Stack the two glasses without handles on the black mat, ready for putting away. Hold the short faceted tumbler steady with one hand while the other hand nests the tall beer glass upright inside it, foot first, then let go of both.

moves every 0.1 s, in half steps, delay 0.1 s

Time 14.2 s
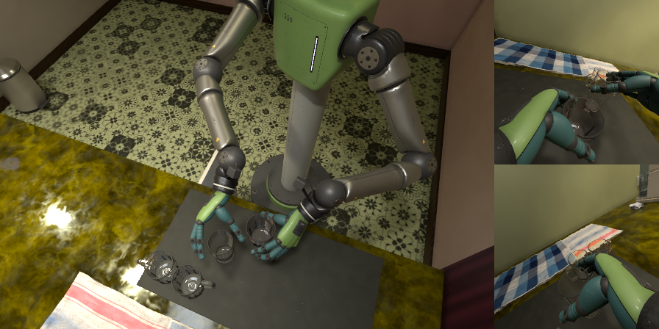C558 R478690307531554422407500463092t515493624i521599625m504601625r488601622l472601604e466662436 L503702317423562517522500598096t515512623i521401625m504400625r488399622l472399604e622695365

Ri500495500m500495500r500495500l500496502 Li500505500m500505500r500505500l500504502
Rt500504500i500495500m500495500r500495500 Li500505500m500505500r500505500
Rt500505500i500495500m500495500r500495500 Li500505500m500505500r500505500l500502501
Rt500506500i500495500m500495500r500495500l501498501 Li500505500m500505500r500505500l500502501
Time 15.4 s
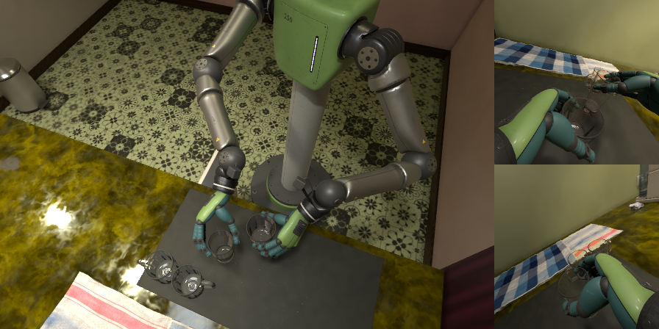C558 R478690307531554422407500463062t515506624i521582625m504584625r488582622l473588610e466662436 L503702317423562517522500598079t515513623i521419625m504418625r488418622l473415609e622695365

Rt501519499i500494500m500498500r500499500l500493500 Li500499500m500505500r500505500l500504500
Rt501525497i500489499m500495499r500497500 Lt500489503i500503500m500501500r500504500l500507500
Rt500522498m500494499 Lt500480504i499508499m500502499
Rt500522497i500487498m500492498l500498500 Lt500473505i500511499m500504499
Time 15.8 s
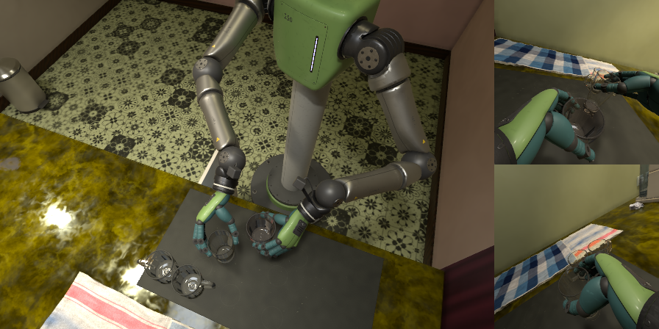C558 R478690307531554422407500463058t516510624i521582625m504584625r487582622l473581610e466662436 L503702317423562517522500598073t515507624i521419625m504419626r488423622l473421609e622695365

Rm500492499 Lt500478503i500513498m500507498r500504499
Lt500482502i500514498m500508498r500505499
Ri499488499r500496499 Lt499483502i499515498m500509498
hold
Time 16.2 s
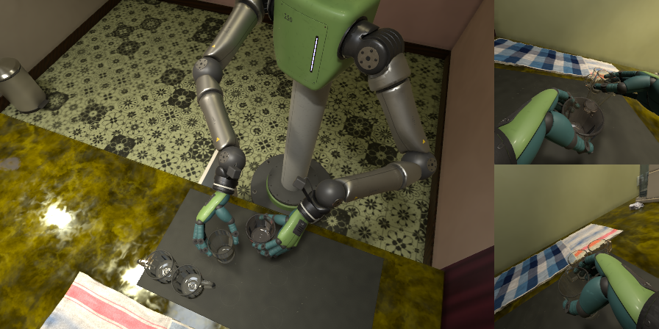C558 R478690307531554422407500463058t516509624i521581625m504583625r487581622l473579610e466662436 L503702317423562517522500598068t516502626i521419625m504419625r487423621l473422609e622695365

hold
R500490500
R500476500e491474498
R500454498500496500500e484454499 Lt498484502
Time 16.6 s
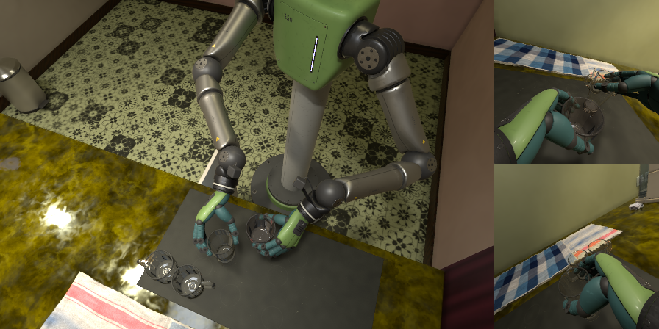C558 R478688307531554422407500463058t516510624i521581625m503583625r487582621l473579610e465660436 L503702317423562517522500598069t516503625i521419625m504419625r487423621l473422609e622695365

R498436500500488500500e478450502
R498422500500480500500e473448507
R498416498500472500500t499523497m501493499r501496500e475444509
R500418500500468500500e479444508 Lt497484501
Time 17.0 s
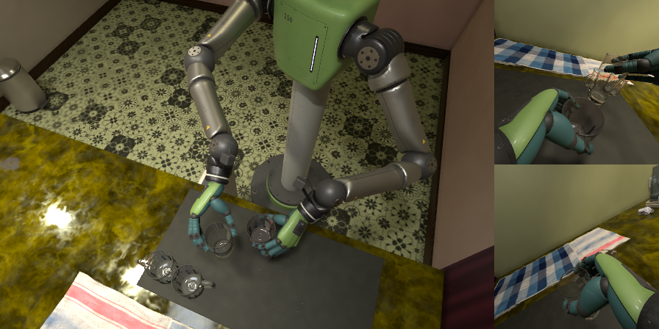C558 R478672306542554427413500450058t516510624i521581625m503583625r487582621l473579610e460648437 L503702317423562517522500598069t516503625i521419625m504419625r487423621l473422609e622695365

R507424503500468500500
R525442512500468500500
R547460520500468500500
R562482527500468500500
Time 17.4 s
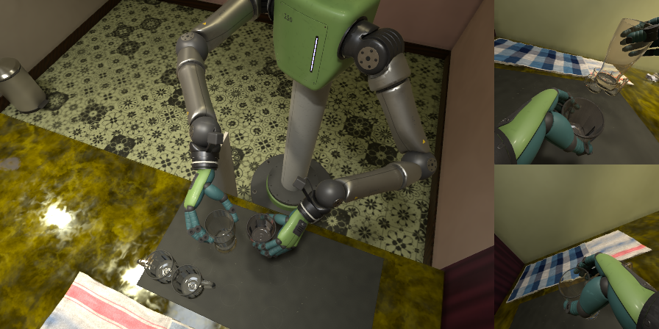C558 R484659309558555440428500431058t514510624i521581625m504583625r487582622l473579610e457641439 L503702317423562517522500598067t514502625i521420625m504420625r487424621l473422609e622695365

R569496530500470500500e488500510
R565504530500476500500e489502508
R560506527500482500500e493506505
R543508520500490500500e496506503
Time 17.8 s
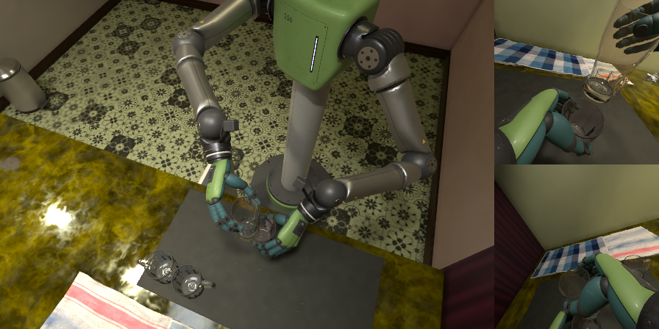C558 R498659316568555451442500419058t514510624i521581625m504583625r487582622l473579610e454642441 L503702317423562517522500598067t514503625i521420625m504420625r487424621l473422609e622695365

R527504513500496500500e498502502 Lt499485503r501504500
R513502506e498500500
hold
hold
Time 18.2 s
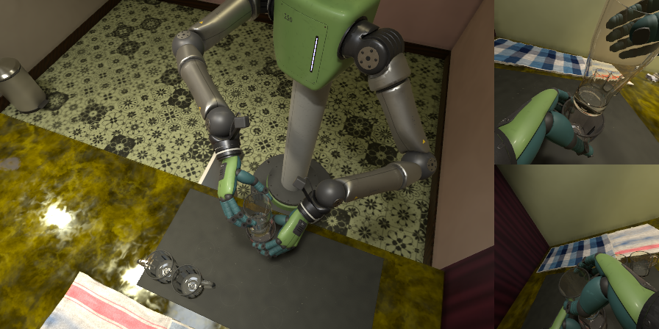C558 R502660318569555452443500418058t514510624i521581625m504583625r487582622l473579610e454642441 L503702317423562517522500598072t514506625i521419625m504420625r488424622l473422609e622695365

Lt499483503m500507499
R500500500t502523497
R505506503
R507514507
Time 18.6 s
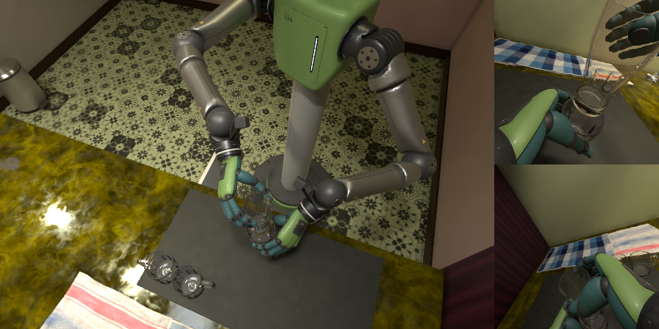C558 R503661318569554452443500418058t515510624i521581625m504583625r487582622l473579610e454642441 L503702317423562517522500598073t514506625i521419625m504419626r488423622l473422609e622695365

R507522507
R505528505
R502540502
R500552500
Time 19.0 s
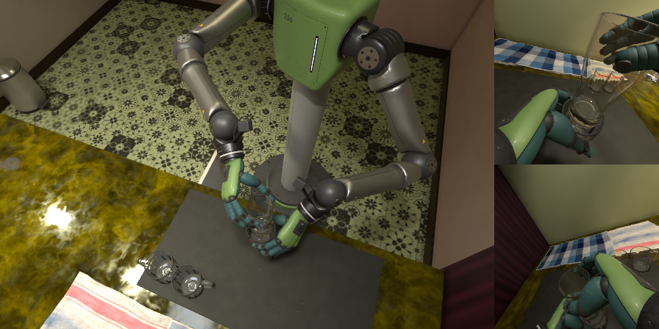C558 R504667319569554452443500418058t515509624i521581625m504583625r487582622l473579610e454646442 L503702317423562517522500598072t514506625i521419625m504419626r488423622l473422609e622695365

R500562500e504532501
R500564500e504532501
R500554500e506528501
R500540500
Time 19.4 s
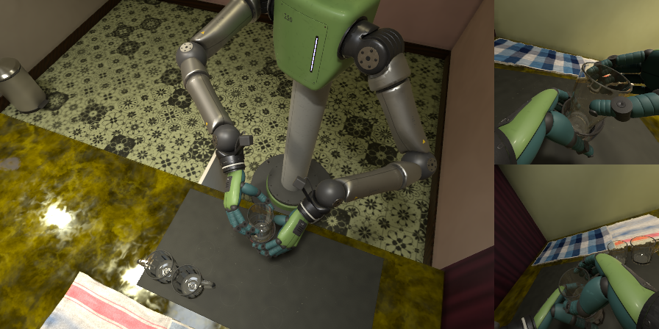C558 R504680319569554452443500418058t515509624i521581625m504583625r487582622l473579610e455654442 L503702317423562517522500598072t514506625i521419625m504419626r488423622l473422609e622695365

R500528500
R500522500
R500510500
hold
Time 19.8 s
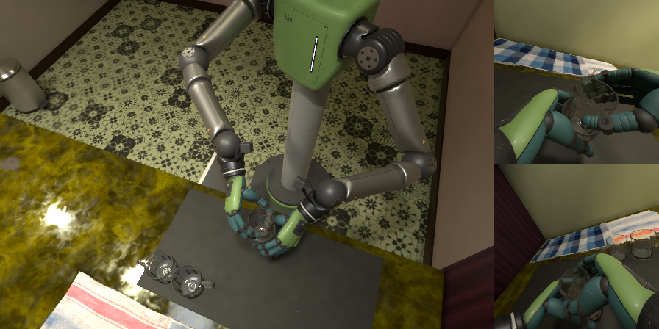C558 R504685319569554452443500418058t515509624i521581625m504583625r487582622l473579610e455657442 L503702317423562517522500598072t514506625i521419625m504419626r488423622l473422609e622695365

Lt500484502
hold
R500500500
R500504500
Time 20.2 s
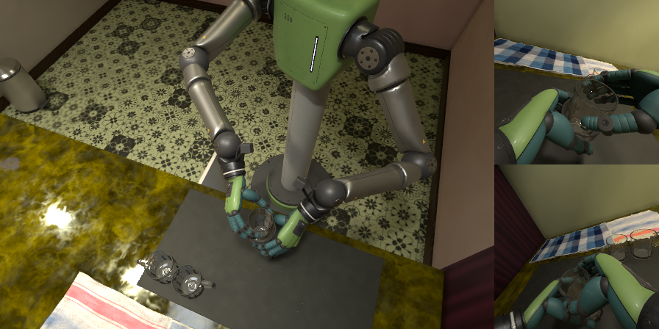C558 R504685319569555452443500418058t515509624i521581625m504583625r487582622l473579610e455657442 L503702317423562517522500598068t514503625i521420625m504420626r488424622l473422609e622695365

R500508500
R500510500
R500512500
R500498500 L500500500500500500500t501486502
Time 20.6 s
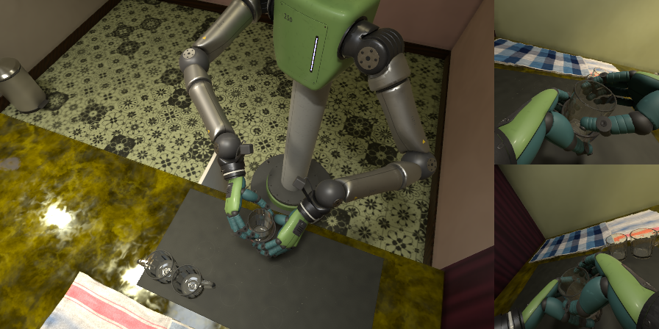C558 R504687319569554452443500418058t517510625i521581625m504583625r488581621l473580610e456658442 L503702317423562517522500598068t514503625i521420625m504420626r488424622l473422609e622695366

Rt498523497l499500500
hold
hold
hold
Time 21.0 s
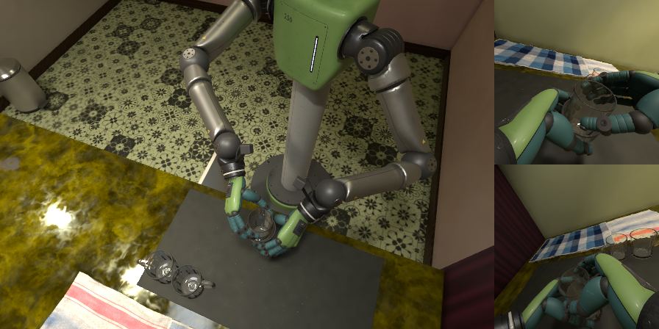C558 R504686319569555452443500418058t516509624i521581625m504583625r488582622l472580609e456657442 L503702317423562517522501598068t514503625i521420625m504420626r488424622l473422609e622695366

hold
R500500500t499517498i500491499m500495499r501497500l501500500 L502500500t501489502i499510499m500505499r500502500
Rt500506500i500497500m500498500r500499500l501500500 Lt500496501i500503500m500502500r500501500
R498500500t500499500i500501500m500501500r500501500l500501500 L502500500t500501500i500499500m500499500r500499500l500499500
Rt500499500 L504500499i500499500m500499500r500499500l500498500
R496500503t500499500i500502500m500502500r500502500l499502500 Lt500501500i500498500m500498500r500498500l500497500
R496498503t500498500i500502500m500503500r500503500l499503500 L506496497t500501500i500498500m500498500r500497500l500497500
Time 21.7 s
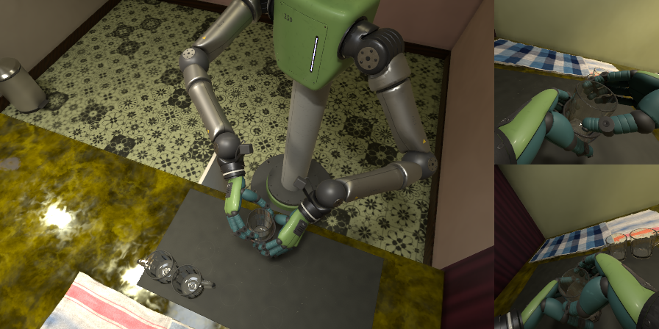C558 R503686319569555452443500418062t515507624i521582625m504585625r487583622l472581609e455657443 L504702317423562517522500598074t513507624i522417626m504419626r488423622l473420609e623694366

R489496508t500495500i500507500m500506500r500507500l500507500 L511494496t501504499i500493500m500493500r500493500l500493500
R482492514t500490500i500512500m500510500r500512500l501510498 L521492494t502505499i500483500m500483500r500484500l500484497
R468484522t500487500i500516500m500514500r500513500l501512496 L537484491i500479499m500478500r500480500l500480493
R455474531t500486499i500516499m500515500r500517500l500512495 L553474490m500483499r500479499l500485494
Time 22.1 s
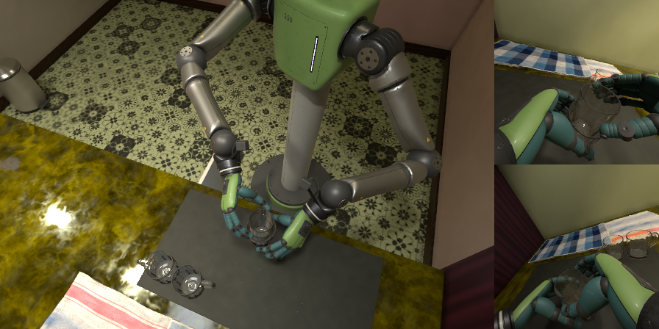C558 R499684322569555452443500418084t515497625i521596626m504596626r487595622l473592608e452656446 L509700316423562517522500598096t515511623i522400626m504402626r488407622l472403606e628691365

R444454539l499510496e453464542 L568454485
R441440542e452452546 L572442484i499499500l499496498
R444438539l500504498e459454542 L564438486r500498500
R453442533e468462537 L553442488
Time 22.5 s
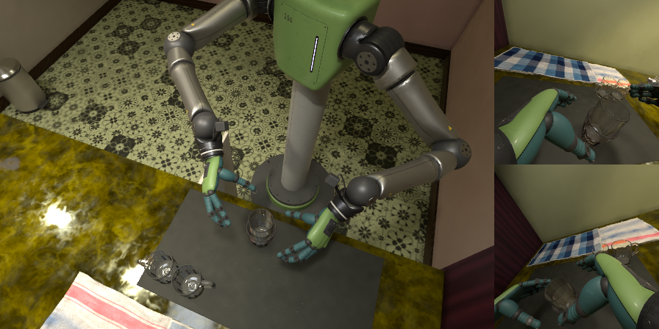C558 R487673331569554452443500418096t516488623i521604625m504606625r487607622l472603603e442648455 L524689312423562517522500598096t515512623i521394624m504394625r488394621l472396602e642677365

R468456522l500502499e479472526 L537456493
R480474514 L524474496
R489488506 L513488495
hold
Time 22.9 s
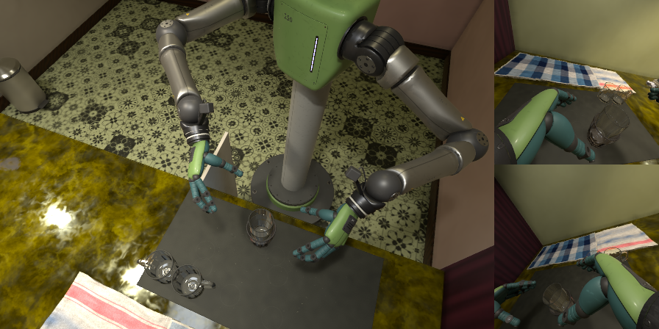C558 R482666334569554452443500418096t516488623i521604625m504606625r487607622l472604602e438644460 L530682311423562517522500598096t515512623i521395624m504393625r488393622l472396602e646672367

hold
R500500500
hold
hold
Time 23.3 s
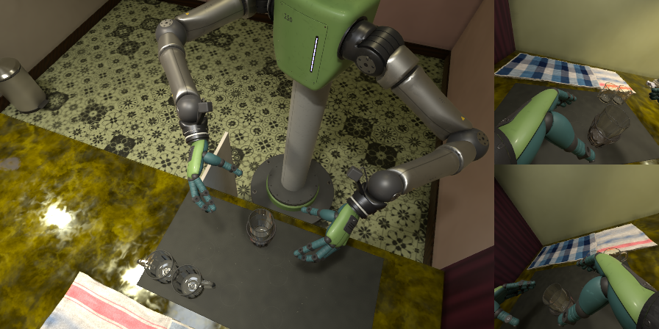C558 R482666334569554452443500418096t516488623i521604625m504606625r487607622l472604602e438644460 L530682311423562517522500598096t515512623i521395624m504393625r488393622l472396602e646672367

hold
hold
hold
hold
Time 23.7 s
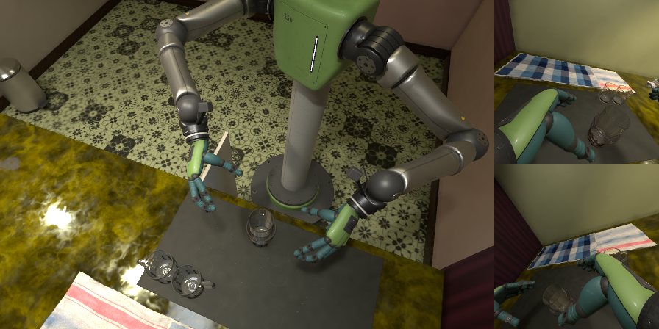C558 R482666334569554452443500418096t516488623i521604625m504606625r487607622l472604602e438644460 L530682311423562517522500598096t515512623i521395624m504393625r488393622l472396602e646672367

done
